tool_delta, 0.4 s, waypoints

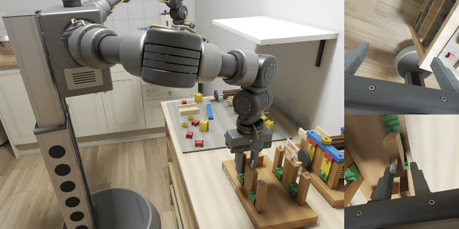R 185 478 578, 0 100 0, -99 0 -17, 31. L 27 355 1436, 0 100 0, 31 0 -95, 110. Base. Camera 575, -2 46 89, 100 5 0

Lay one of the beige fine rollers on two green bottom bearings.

R480497427499503493529 L500500500 B500500500
